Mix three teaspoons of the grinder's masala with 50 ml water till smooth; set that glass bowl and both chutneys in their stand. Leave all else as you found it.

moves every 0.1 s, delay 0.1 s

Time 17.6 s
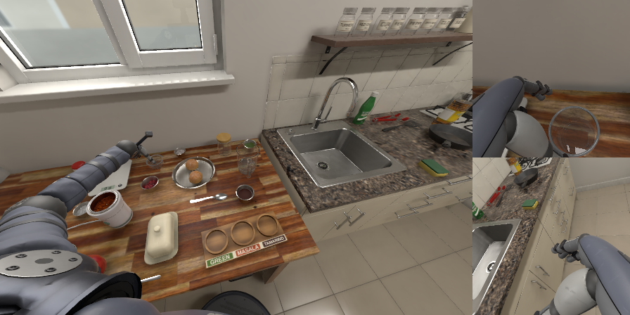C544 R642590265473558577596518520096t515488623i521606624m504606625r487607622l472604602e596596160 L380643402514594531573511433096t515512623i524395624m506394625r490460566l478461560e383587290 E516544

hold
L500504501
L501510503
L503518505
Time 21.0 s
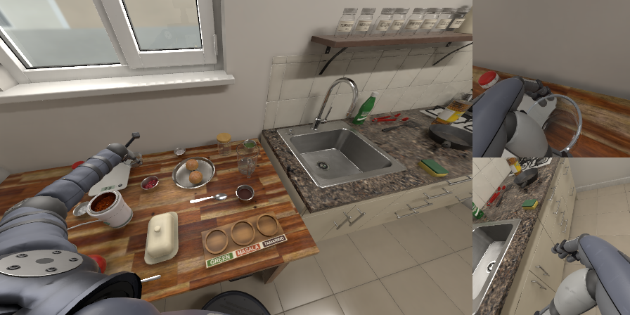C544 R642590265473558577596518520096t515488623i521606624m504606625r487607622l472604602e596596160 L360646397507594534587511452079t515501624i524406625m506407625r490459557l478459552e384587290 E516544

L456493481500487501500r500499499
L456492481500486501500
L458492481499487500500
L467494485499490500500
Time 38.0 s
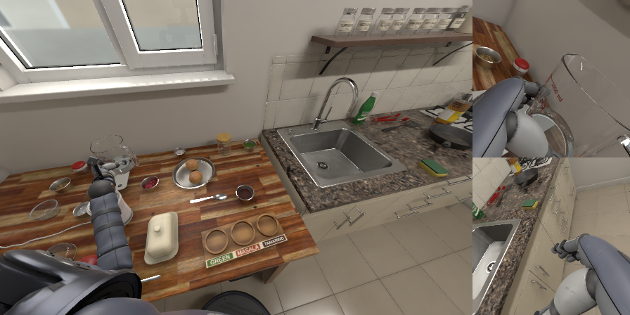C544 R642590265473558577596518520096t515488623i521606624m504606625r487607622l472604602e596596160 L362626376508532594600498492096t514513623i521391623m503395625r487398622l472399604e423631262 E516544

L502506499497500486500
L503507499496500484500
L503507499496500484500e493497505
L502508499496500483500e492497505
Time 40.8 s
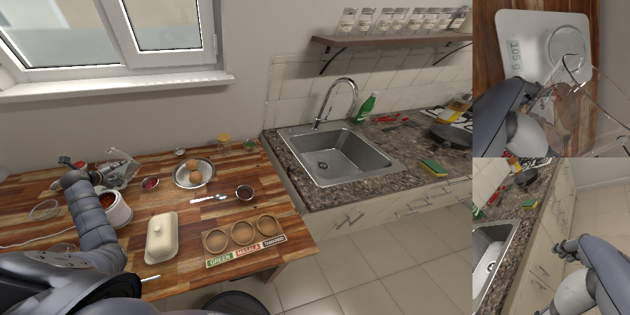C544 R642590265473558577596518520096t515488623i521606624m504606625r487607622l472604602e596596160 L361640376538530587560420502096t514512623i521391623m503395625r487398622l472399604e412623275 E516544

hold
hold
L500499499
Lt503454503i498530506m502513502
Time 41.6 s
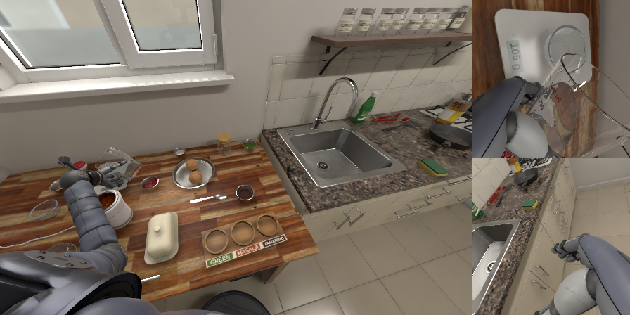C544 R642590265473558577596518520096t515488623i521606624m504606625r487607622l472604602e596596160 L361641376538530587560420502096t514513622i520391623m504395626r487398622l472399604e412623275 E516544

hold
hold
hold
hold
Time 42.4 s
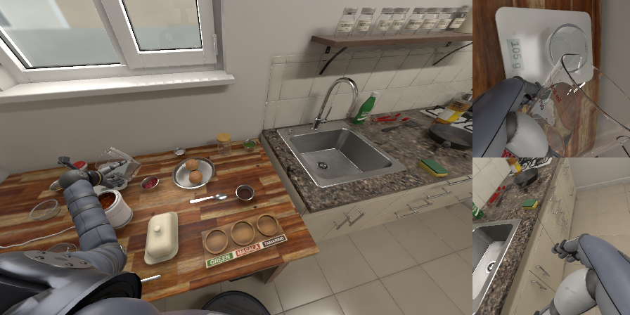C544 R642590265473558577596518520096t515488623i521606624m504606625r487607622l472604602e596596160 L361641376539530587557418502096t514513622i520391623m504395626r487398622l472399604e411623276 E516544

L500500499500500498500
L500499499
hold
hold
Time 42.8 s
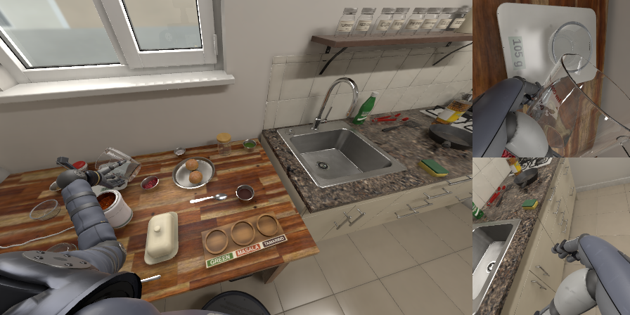C544 R642590265473558577596518520096t515488623i521606624m504606625r487607622l472604602e596596160 L361641376540529587554416503096t514513622i520391623m504395626r487398622l472399604e411622277 E516544

L500498500500500499500i500529506m501513501
L500497500499500498500
L500497500499500498500
hold
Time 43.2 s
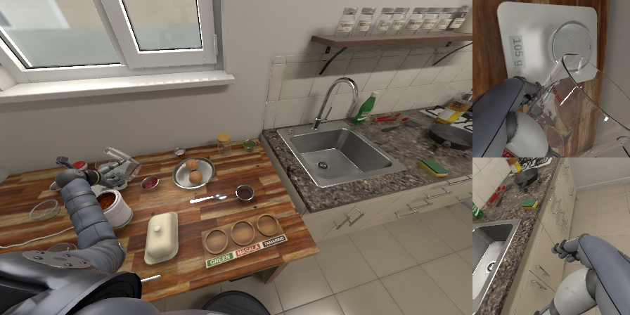C544 R642590265473558577596518520096t515488623i521606624m504606625r487607622l472604602e596596160 L361641376541529587552415504096t514513622i521391623m504395626r487398622l472399604e410621277 E516544

L500499499
hold
hold
hold
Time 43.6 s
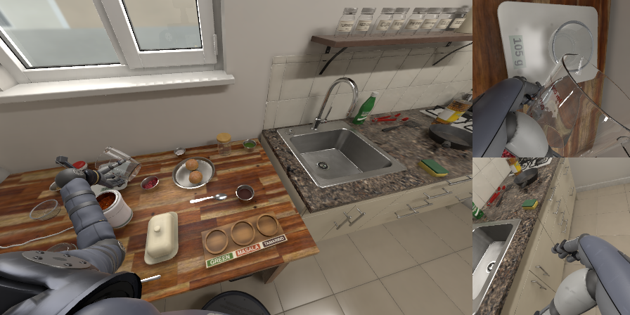C544 R642590265473558577596518520096t515488623i521606624m504606625r487607622l472604602e596596160 L361641376541529587552414504096t514513622i521391623m504395626r487398622l472399604e410621278 E516544

L500498499500500499500
L500497499500500498500
L500497500500500498500
hold
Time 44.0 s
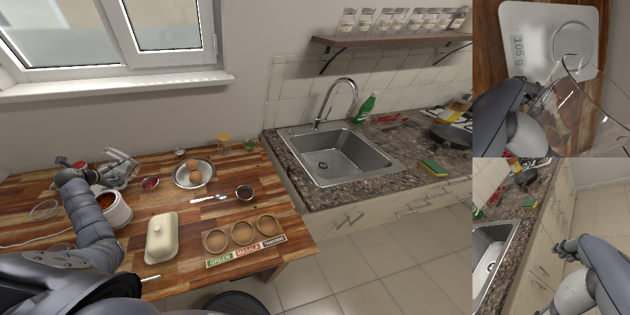C544 R642590265473558577596518520096t515488623i521606624m504606625r487607622l472604602e596596160 L361640376541528586550414504096t514513622i521391623m504395626r487398622l472399604e410621278 E516544

hold
hold
L500498499500500499500
L500497499500500498500
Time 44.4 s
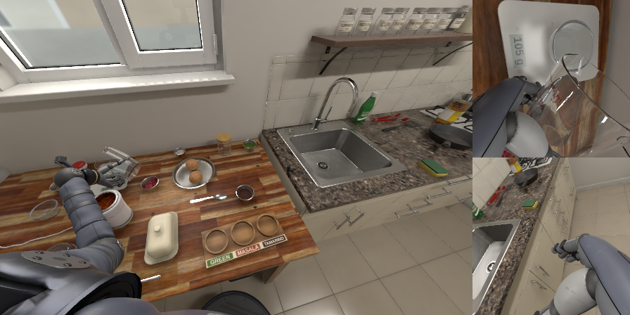C544 R642590265473558577596518520096t515488623i521606624m504606625r487607622l472604602e596596160 L361640376542528586550413504096t514513622i521391623m504395626r487398622l472399604e409620278 E516544

L499497500500500498500
L500499500
hold
Lt504453503i498530506m500513501
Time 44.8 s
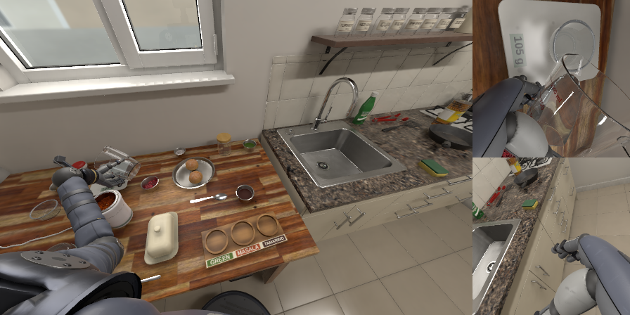C544 R642590265473558577596518520096t515488623i521606624m504606625r487607622l472604602e596596160 L361640376542528586547412505096t514513622i521391623m504395626r487398622l472399604e409620279 E516544

hold
L500498499
L500497499500500498500
hold
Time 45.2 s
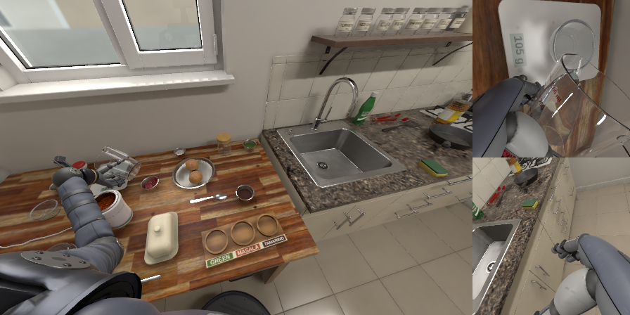C544 R642590265473558577596518520096t515488623i521606624m504606625r487607622l472604602e596596160 L361640376542527586547412505096t515513623i520391623m503395626r487398622l472399604e409620279 E516544

L499498500500500499500
hold
L500498500
hold
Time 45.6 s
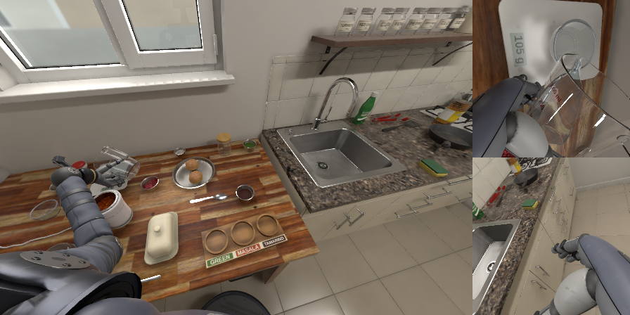C544 R642590265473558577596518520096t515488623i521606624m504606625r487607622l472604602e596596160 L361639376543527586546411505096t515513623i520391623m503395626r487398622l472399604e408619279 E516544

hold
L500498499500500499500
L500497499499500497500
L499497500
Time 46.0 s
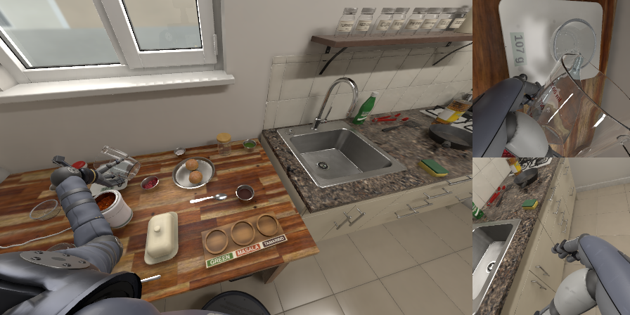C544 R642590265473558577596518520096t515488623i521606624m504606625r487607622l472604602e596596160 L361639376543527586545411505096t515513623i520391623m503395626r487398622l472399604e408619279 E516544

L500498500500500499500
hold
hold
L500499499t502454503i500530506
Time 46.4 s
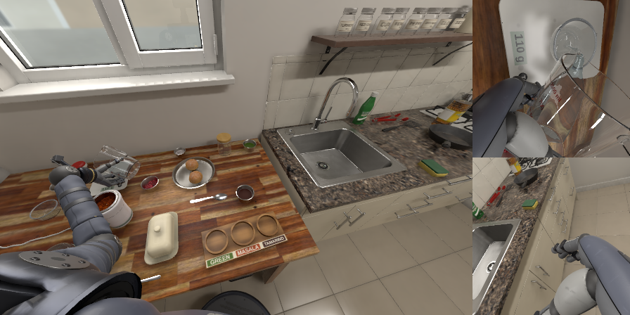C544 R642590265473558577596518520096t515488623i521606624m504606625r487607622l472604602e596596160 L361639376544526586543410506096t515513623i520391623m503395626r487398622l472399604e408619280 E516544

hold
L500498499500500499500
L500497500500500498500
hold
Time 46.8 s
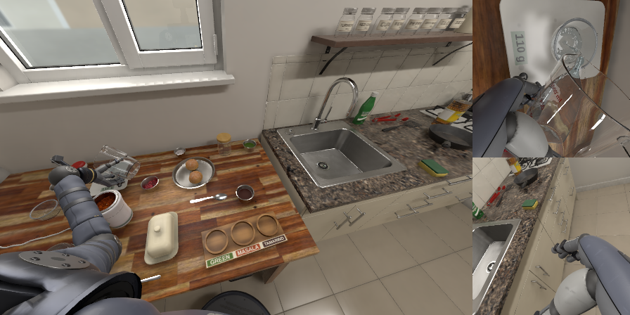C544 R642590265473558577596518520096t515488623i521606624m504606625r487607622l472604602e596596160 L360638376544526586542409506096t514513622i521391623m504395626r487398622l472399604e407618280 E516544

hold
L500499499
hold
hold
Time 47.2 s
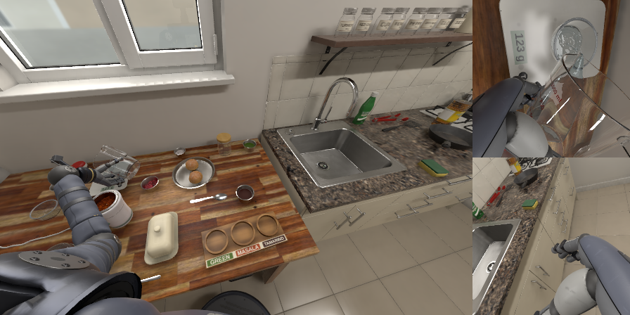C544 R642590265473558577596518520096t515488623i521606624m504606625r487607622l472604602e596596160 L360638376544526586541409506096t514513622i521391623m504395626r487398622l472399604e407618280 E516544

hold
hold
L500498500500500499500
hold
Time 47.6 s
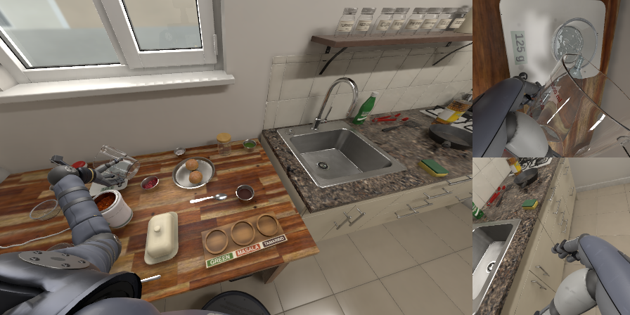C544 R642590265473558577596518520096t515488623i521606624m504606625r487607622l472604602e596596160 L360638376544526586541409506096t514513622i521391623m504395626r487398622l472399604e407618280 E516544

hold
hold
L502502499501500506500
L503505498503500512500
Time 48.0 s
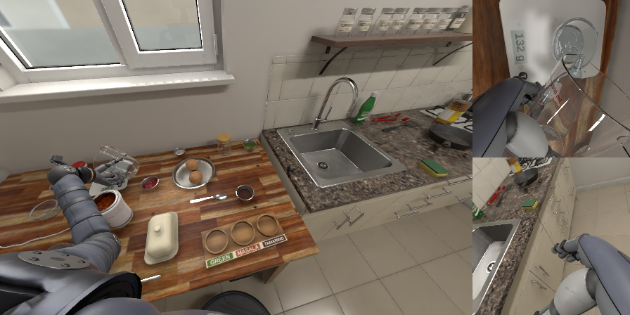C544 R642590265473558577596518520096t515488623i521606624m504606625r487607622l472604602e596596160 L360638376544526586540409506096t514513622i521391623m504395626r487398622l472399604e407618281 E516544

L504505498504500515500
L504500499504500517500
L504496499504500516500
L504493499504500514500
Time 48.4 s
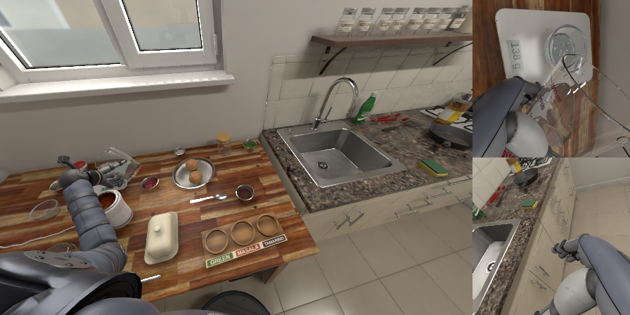C544 R642590265473558577596518520096t515488623i521606624m504606625r487607622l472604602e596596160 L361640376538531587561421502096t514513622i521391623m504395626r487398622l472399604e412623276 E516544

L502494499
L501497499501500502500
hold
hold
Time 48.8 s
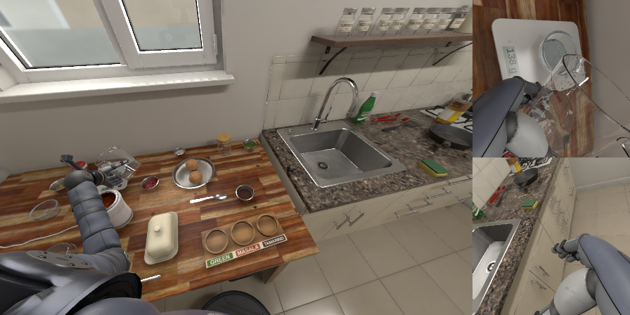C544 R642590265473558577596518520096t515488623i521606624m504606625r487607622l472604602e596596160 L362638375535532588569427500096t513513622i521391623m504395626r487398622l472399604e414625273 E516544

hold
hold
Lt505454503
hold
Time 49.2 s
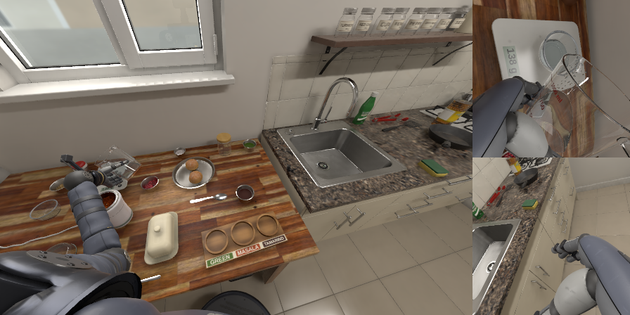C544 R642590265473558577596518520096t515488623i521606624m504606625r487607622l472604602e596596160 L362639375535532588569427500096t513513622i521391623m504395626r487398622l472399604e414625273 E516544

hold
L499500500499500497500
L499501500499500494500
L498502500498500490500
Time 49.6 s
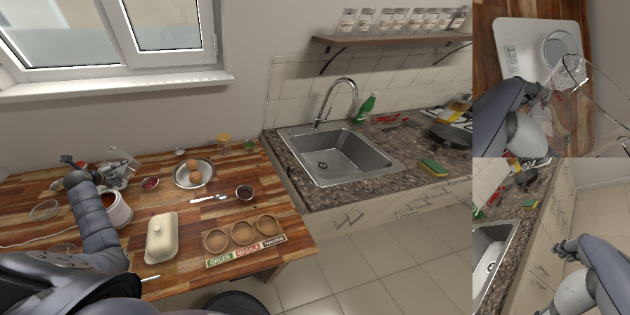C544 R642590265473558577596518520096t515488623i521606624m504606625r487607622l472604602e596596160 L362639376536532588566425500096t514513622i521391623m504395626r487398622l472399604e414625273 E516544

L497502500497500488500
L497501500497500488500
L498499500497500488500
L498496500498500489500
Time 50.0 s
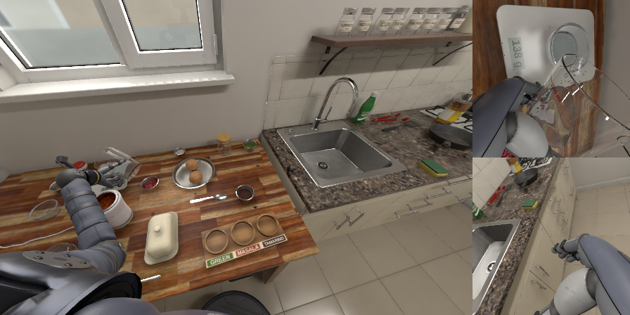C544 R642590265473558577596518520096t515488623i521606624m504606625r487607622l472604602e596596160 L361640376541529587552415504096t515513622i521391623m504396626r487398622l472399604e411622277 E516544

L498494500498500491500
L499494500498500493500
L499495500499500496500
L499498500500500498500
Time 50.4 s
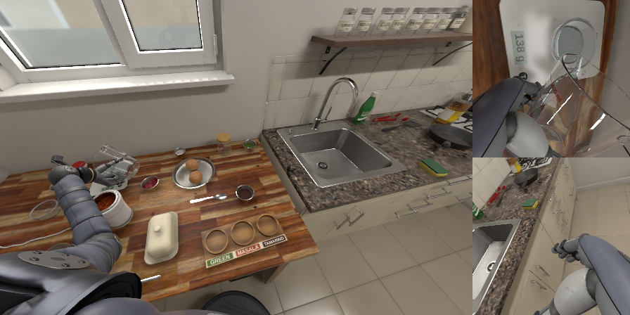C544 R642590265473558577596518520096t515488623i521606624m504606625r487607622l472604602e596596160 L360638376544526586542409506096t515513622i521391623m504396626r487398622l472399604e408618281 E516544

hold
L500498499
hold
hold
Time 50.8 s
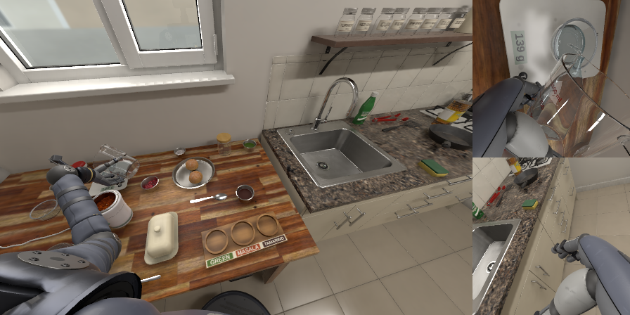C544 R642590265473558577596518520096t515488623i521606624m504606625r487607622l472604602e596596160 L360638376544525586540409506096t515513623i521391623m504396626r487398622l472399604e407618281 E516544

Lt503453503i499531506m501512501
hold
hold
L500499500500500499500
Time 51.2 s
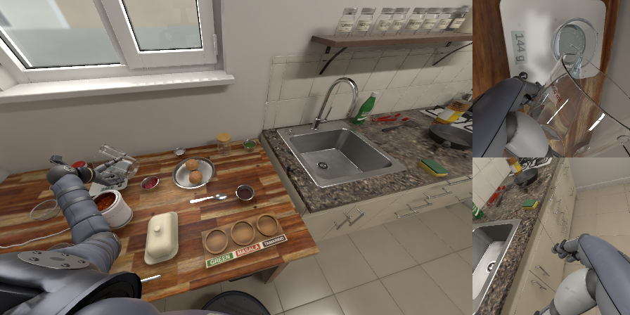C544 R642590265473558577596518520096t515488623i521606624m504606625r487607622l472604602e596596160 L360638376544525586540409506096t515513623i521391623m504396626r487398622l472399604e407618281 E516544

L500498500
hold
hold
hold
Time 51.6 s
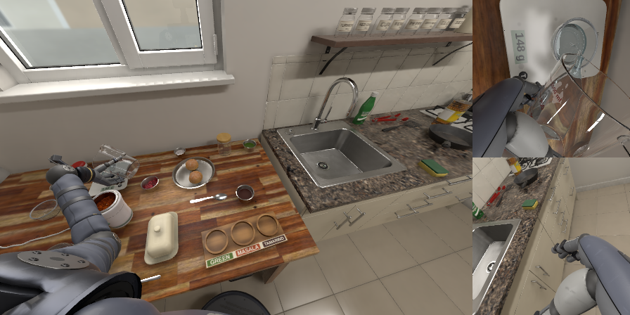C544 R642590265473558577596518520096t515488623i521606624m504606625r487607622l472604602e596596160 L360638376545525586539408506096t515513623i521391623m504396626r487398622l472399604e407617281 E516544

L502503499501500505500
L504506499503500511500
L505507498504500516500
L503503498504500517500
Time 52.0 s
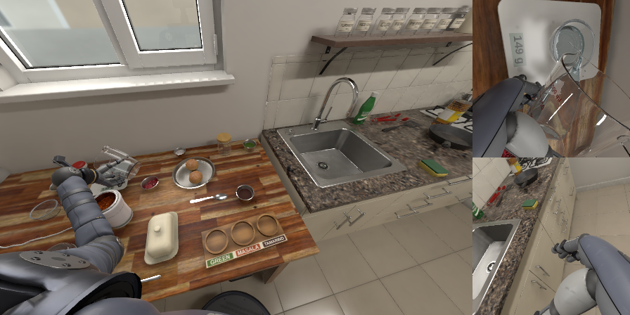C544 R642590265473558577596518520096t515488623i521606624m504606625r487607622l472604602e596596160 L361640376542528586549413504096t515513623i521391623m504395626r487398622l472399604e409620279 E516544

L503497498504500516500t502454503i499531506
L503492499504500514500e506508487
L502494499502500508500
hold
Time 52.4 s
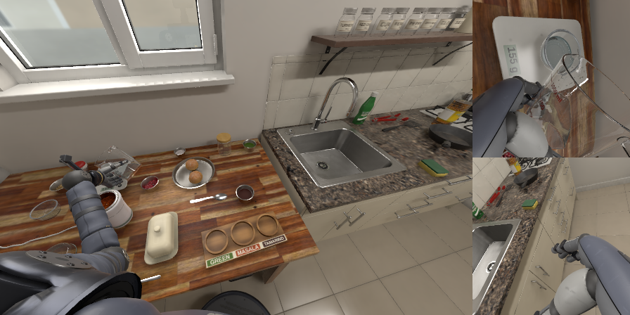C544 R642590265473558577596518520096t515488623i521606624m504606625r487607622l472604602e596596160 L362639376535532588567426500096t514513622i521391623m504395626r487398622l472399604e413624273 E516544

hold
hold
hold
hold
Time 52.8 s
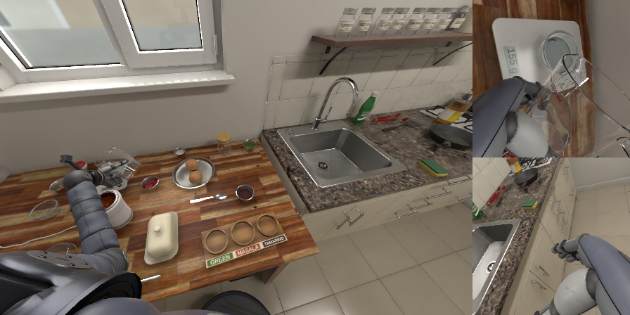C544 R642590265473558577596518520096t515488623i521606624m504606625r487607622l472604602e596596160 L362639375535532588568426500096t514513622i521391623m504395626r487398622l472399604e413624273 E516544

hold
L502498501
L509495506501502502500
L519490512501505503500t505454503
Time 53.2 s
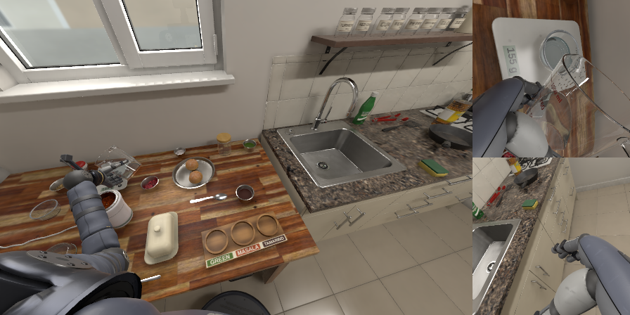C544 R642590265473558577596518520096t515488623i521606624m504606625r487607622l472604602e596596160 L362639376535532588568426500096t514513622i521391623m504395626r487398622l472399604e413624273 E516544

L531485520502509505500
L540481525503511506500
L545482527503512507500
L547485526503513507500
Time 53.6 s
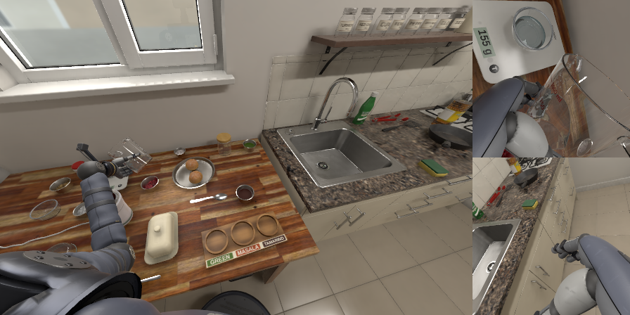C544 R642590265473558577596518520096t515488623i521606624m504606625r487607622l472604602e596596160 L377632385544533583573432488096t515513622i521391623m504396626r487398622l472399604e416624276 E516544

L548489524503513507500
L548492523504513507500
L549494521504513507500
L550495520505513506500
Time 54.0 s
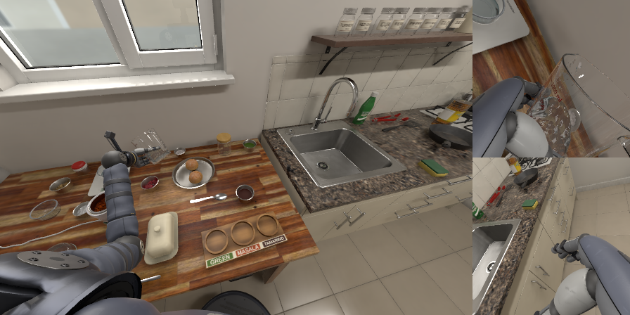C544 R642590265473558577596518520096t515488623i521606624m504606625r487607622l472604602e596596160 L398628395556534575575441470096t515513622i521391623m504396626r487398622l472399604e421624281 E516544

L551495518505513506500
L552495516505513506500
L553495514506513506500e509500506
L553495512507514505500
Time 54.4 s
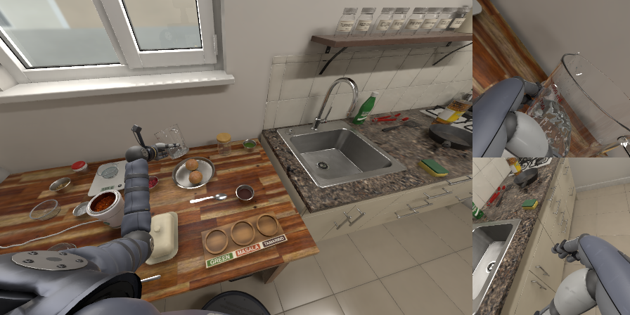C544 R642590265473558577596518520096t515488623i521606624m504606625r487607622l472604602e596596160 L421627403567535566573451452096t515513622i521391623m504396626r487398622l472399604e426624284 E516544

L553495510507514505500
L553495509507514505500
L553494507507514505500
L554494505507514504500
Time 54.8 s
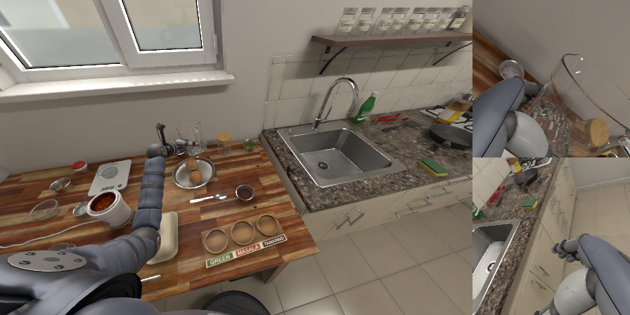C544 R642590265473558577596518520096t515488623i521606624m504606625r487607622l472604602e596596160 L445625407576535554564463433096t515513622i521391623m504396626r487398622l472399604e431624287 E516544

L554495502508514504500
L554495501508514503500
L554495499508515503500
L554495497509515503500
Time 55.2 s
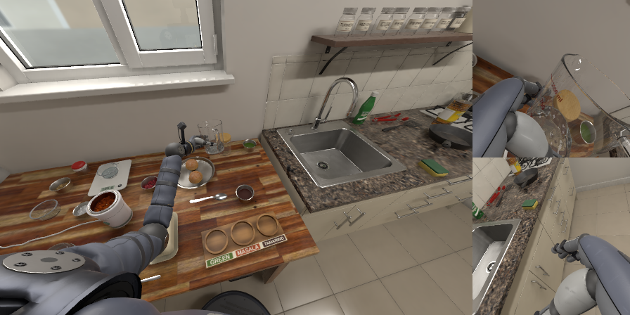C544 R642590265473558577596518520096t515488623i521606624m504606625r487607622l472604602e596596160 L469623408585534540550475417096t515513622i521391623m504396626r487398622l472399604e436623290 E516544

L553497495509515502500
L552502493509515501500
L551508491509515501500
L549515490509515501500e498495507
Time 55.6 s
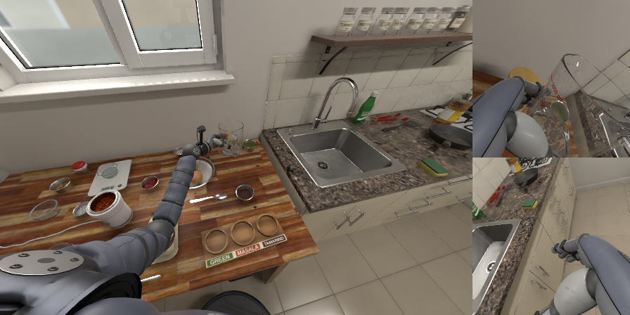C544 R642590265473558577596518520096t515488623i521606624m504606625r487607622l472604602e596596160 L492623405591533525530489405096t514513622i521391623m504396626r487398622l472399604e440622292 E516544

L541525491508512500500e497495507
L529533494506509500500e504496506
L516536496503505499500e504497505
L505535498501502500500e504498503
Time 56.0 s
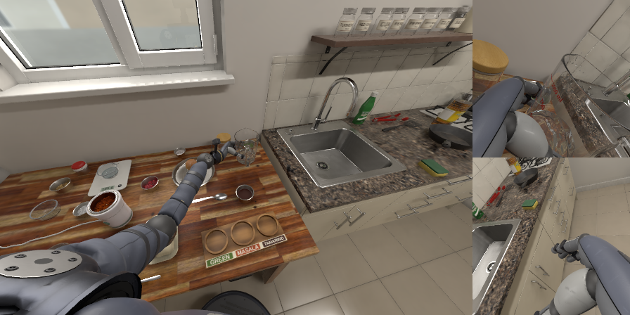C544 R642590265473558577596518520096t515488623i521606624m504606625r487607622l472604602e596596160 L509635401594532513514499401096t514513622i521392623m504396626r487398622l472399604e441621295 E516544

L499532499e508499502
L500526499e512499502
L500521500e511499502
L500517500
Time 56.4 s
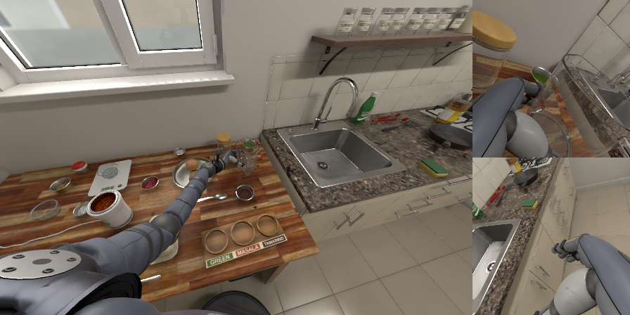C544 R642590265473558577596518520096t515488623i521606624m504606625r487607622l472604602e595596160 L509649401594532512513499401096t514513622i521392623m504396626r487398622l472399604e445620296 E516544

L499513499
L500508499
L500503500
hold
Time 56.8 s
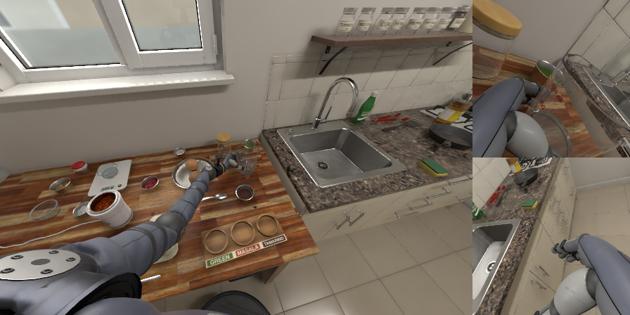C544 R642590265473558577596518520096t515488623i521606624m504606625r487607622l472604602e595596160 L509654401594532512513499401096t514513622i521392623m504396626r487398622l472399604e448620296 E516544

hold
hold
hold
L499500500
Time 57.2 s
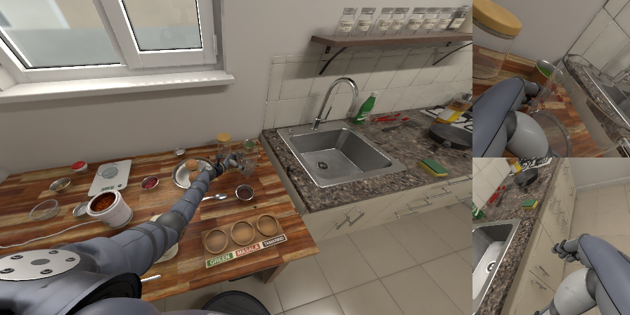C544 R642590265473558577596518520096t515488623i521606624m504606625r487607622l472604602e595596160 L509654401594532512513500401096t514513622i521392623m504396626r487398622l472399604e448619297 E516544

L498500500t505453503i498531505m500511500
hold
hold
hold
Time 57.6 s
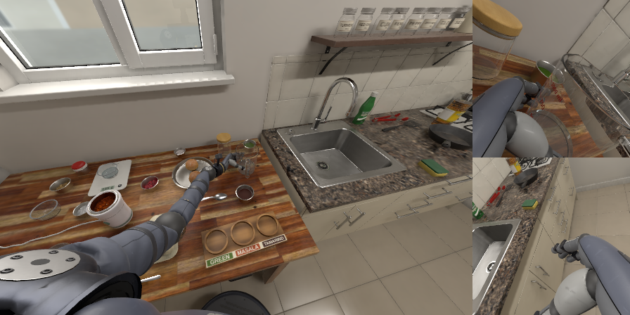C544 R642590265473558577596518520096t515488623i521606624m504606625r487607622l472604602e595596160 L509654401594532512513500401096t515513622i521392623m504396626r487398622l472399604e448619297 E516544

L500501500t502476504i499515504m500505500
Lt499500500i500499500m501500500
Lt500501500i500498499m500498500r500498500l500498499
Lt500502499i500497498m500497499r500497500l500497498
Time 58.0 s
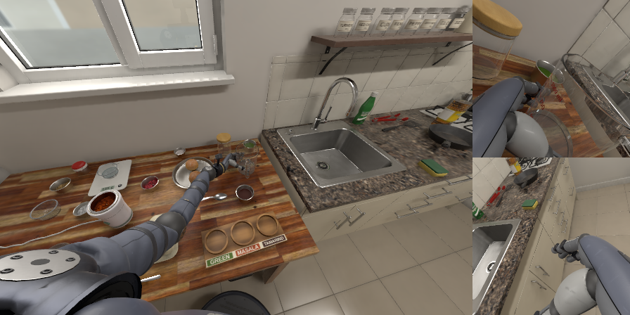C544 R642590265473558577596518520096t515488623i521606624m504606625r487607622l472604602e595596160 L509654401594532512513500401096t515515622i521391623m504395625r487398622l472399604e448619297 E516544

Lt501501499i500495497m500496498r500495500l500496497
Lt501503498i500492495m500492496r500491497l500493495
Lt499509495i500487491m500489494r500487493l499487491
Lt500508495i501485489m500492496r500491495
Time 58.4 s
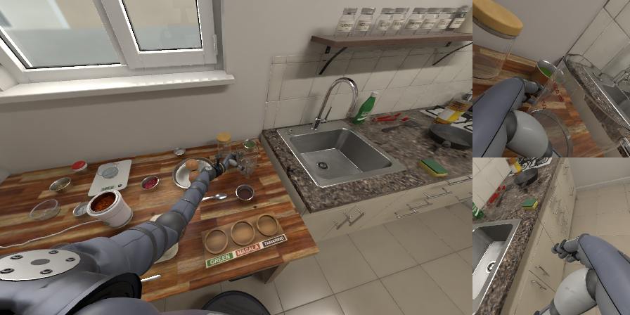C544 R642590265473558577596518520096t515488623i521606624m504606625r487607622l472604602e596596160 L509654401594532512513500401096t515521619i520388621m504389622r487390620l473395602e449619297 E516544

Lt498504496i501492493m500496497r500494496l499493495
Lt500499500i500503501l500498498
Lt501497501
Lt501497502i500506504
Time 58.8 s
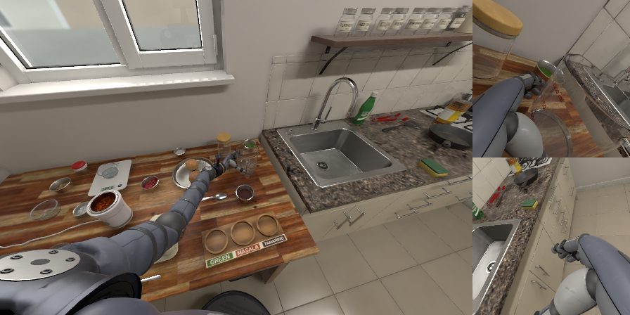C544 R642590265473558577596518520096t515488623i521606624m504606625r487607622l472604602e595596160 L509654401594532512513499401096t514526616i521379615m504383619r487382615l472387596e449619297 E516544

Lt501498501
hold
L496498499
L489496498
